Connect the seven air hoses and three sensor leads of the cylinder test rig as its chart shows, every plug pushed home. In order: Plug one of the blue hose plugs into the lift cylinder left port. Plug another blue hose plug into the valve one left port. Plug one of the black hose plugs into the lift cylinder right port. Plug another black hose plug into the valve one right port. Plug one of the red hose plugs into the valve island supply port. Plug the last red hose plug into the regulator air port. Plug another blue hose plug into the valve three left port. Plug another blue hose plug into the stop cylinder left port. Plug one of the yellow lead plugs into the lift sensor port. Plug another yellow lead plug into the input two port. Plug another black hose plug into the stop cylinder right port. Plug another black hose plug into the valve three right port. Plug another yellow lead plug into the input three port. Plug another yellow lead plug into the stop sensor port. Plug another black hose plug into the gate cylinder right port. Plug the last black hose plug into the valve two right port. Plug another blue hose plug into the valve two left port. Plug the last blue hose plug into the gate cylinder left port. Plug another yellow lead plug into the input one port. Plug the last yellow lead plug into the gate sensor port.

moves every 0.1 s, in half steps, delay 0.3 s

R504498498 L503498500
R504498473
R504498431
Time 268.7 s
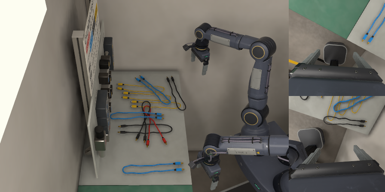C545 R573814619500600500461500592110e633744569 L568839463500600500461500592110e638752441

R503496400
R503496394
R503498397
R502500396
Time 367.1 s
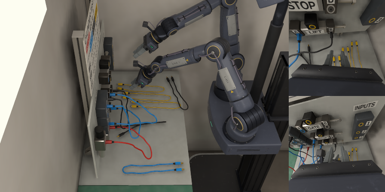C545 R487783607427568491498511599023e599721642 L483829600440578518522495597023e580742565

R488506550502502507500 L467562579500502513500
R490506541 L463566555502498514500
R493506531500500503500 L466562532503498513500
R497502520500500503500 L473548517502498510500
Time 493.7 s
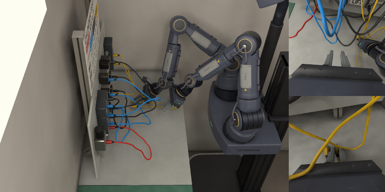C545 R486866605426568505507500600013e545761641 L524832561442581500496497600024e609725553

R539450598499518494500 L495520535498500506500
R544456615503520493500 L489534558497502510500
R541462615505518494500 L483548581497504513500
R534470602505514494500 L479556596497504516500
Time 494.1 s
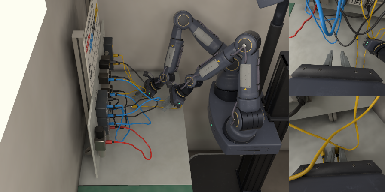C545 R489859612427568508511500599013e551752644 L524833562441580500496497600024e609726555

R521480566504508495500 L477562599497504516500
R512488533504504498500 L470560594499504514500
R505494509 L450548572500504513500
L427538552500504510500
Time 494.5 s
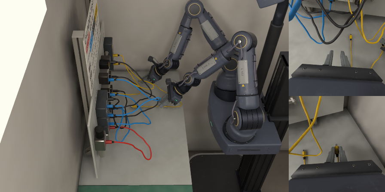C545 R497851635432571518523497597013e565742653 L520842578434575499498499600024e612740576

L405526529501502508500
L395518513501500506500
L415508501
L446502497500500503500
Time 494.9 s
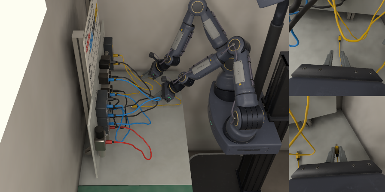C545 R498850640433571521525496597013e568740653 L510853594427569500500500600024e610760591

L474496497
L491496498
hold
L500498497
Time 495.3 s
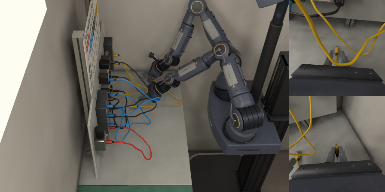C545 R498850640433572521525495597013e568740653 L493856596426567500500500600024e596766592

hold
hold
hold
L498508499
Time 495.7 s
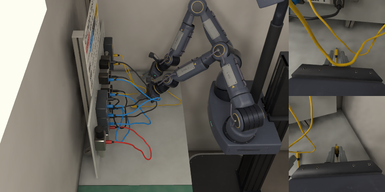C545 R498850640433571521525496597013e568740653 L491856596425566500500500600024e595767591

L494520498501498498500
L487534497500496497500
L481540498500496497500
L483536496
L488524498
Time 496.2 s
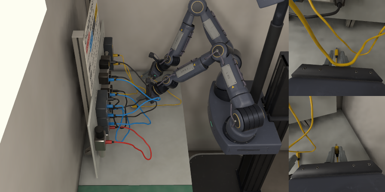C545 R498850640433571521525496597013e568740653 L490858596426567500500500600024e594769592

L496510499
hold
L501498498
L503498497500500500476
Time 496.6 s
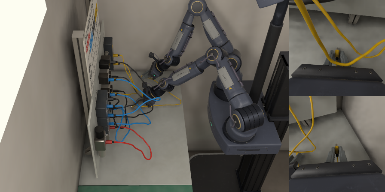C545 R498850640433572521525496597013e568740653 L487866596427568498498500600024e589775593

hold
L501498498
hold
hold
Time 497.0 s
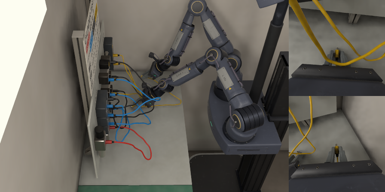C545 R498850640433571521525496597013e568740653 L486866596427568498498500600024e589775593

hold
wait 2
R503492500 L503486497
R504482498 L507474498503500500500
R505470497 L524460496
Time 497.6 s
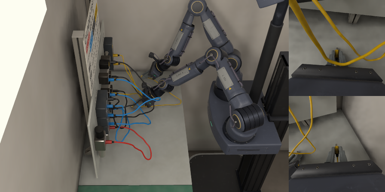C545 R498850640433571521525496597013e568740653 L486866596426568498498500600013e589775593

R507458495502498501500 L548456495500500500500
R508448496503498503500e539466483 L580466493
R507438495503498503500e545462480 L606476490
R505436494503498503500e546464481 L610474488501498496500
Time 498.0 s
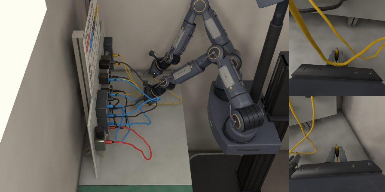C545 R499846640433571520525495597013e571738653 L489861596427568499498499600013e591771592

R503440493505496504500 L594462488502500494500
R500440490506496502500 L570436487503500493500
R500442490506498502500 L544412484505500491500
R499440492505496504500 L525396484508500491500
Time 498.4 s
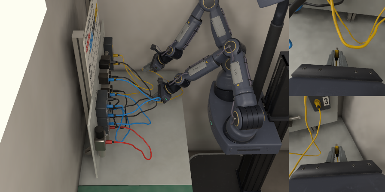C545 R500834639431570521523494597013e580731649 L510854594428569499498499600013e608763593

R498440493505496504500 L514392486509502492500
R498438493505496504500 L506392489508502493500e496410399
R498440493506494502500 L499396489509502495500
R496442492506494502500 L495400491511502499500
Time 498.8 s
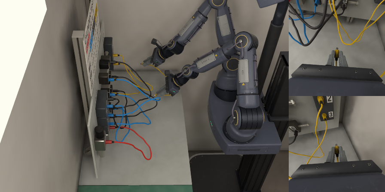C545 R499822638429567521520491597013e589726647 L518836591432573503498495600013e615744580

R493442492507496501500 L492398491513502500500
R486446492507496501500 L492396491513502500500
R479454491507494501500 L491394485513502500500
R468464492508494499500 L488396483514502501500
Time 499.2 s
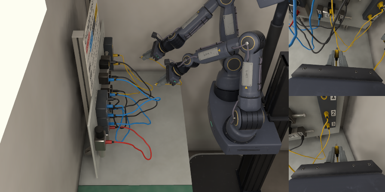C545 R498810636427565521517487598013e598723646 L518815590434575509500488599013e615727559

R459472490507492498500 L484398479514502501500
R453478491507492498500 L465416477512500504500
R451482491506490499500 L444436480512496507500
R449482493506490499500 L422460486512494507500
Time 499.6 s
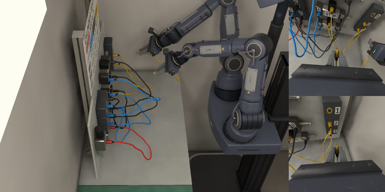C545 R493801635427565522513481597013e599723646 L515793587434573518502478597013e616720541

R450480495507490498500 L404476489514494508500
R453478498507492498500 L398486490514494508500
R452474500507492498500 L396486488514494508500
R456478500506494499500 L405484488512496507500
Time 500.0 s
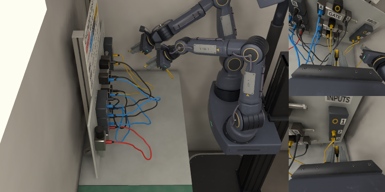C545 R482797634427565520506477597013e592724645 L502781583431569522500470595013e610718534

R458480502504494501500 L410480484512498507500
R468486502500496500500 L423480484509500505500
R476490501497498500500 L437484485506500502500
R486494499 L458490492
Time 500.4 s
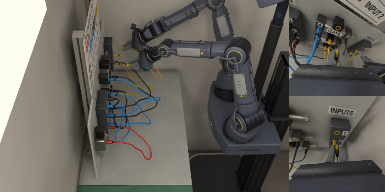C545 R471793634427565519500473596013e585726645 L480778581427563525498461592013e595722536

R494498498 L480496497500500500500
R498496499499500502500 L493496497499500502500
hold
R501498498 L501498498
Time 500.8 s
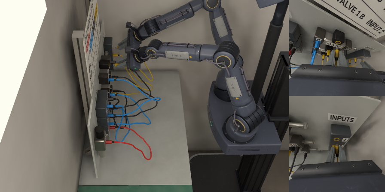C545 R466792634426566517499474597013e581728645 L468776579426562528499458591013e584725534

hold
hold
hold
hold
hold
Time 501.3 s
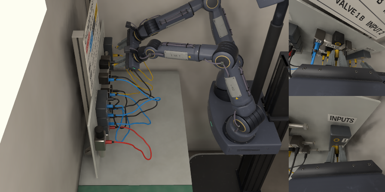C545 R466792634426565517499474597013e581728645 L467776579426561527499458591013e583726534

hold
R500494497 L501496498
R497490497500498497500 L498492499500502497500
R494490498 L494492498
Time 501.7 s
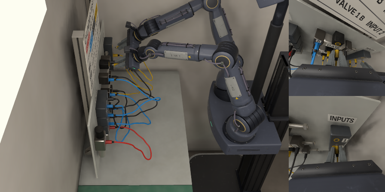C545 R466792634426565517499474597013e581728645 L467776579426561527499458591013e583726534

R491494498500500500500 L491496498
R491496498 L491498498
R491498498 L494496498
R493496499 L494496498
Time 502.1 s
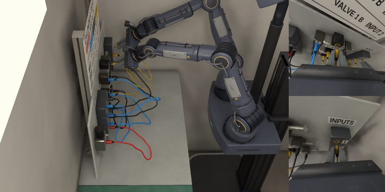C545 R464790634427566516498475597013e580729645 L466775579427562528499459591013e581726534

R493498497 L494498498
R493498497 L491498498
R491498498 L491500498
R488500498 L490500500
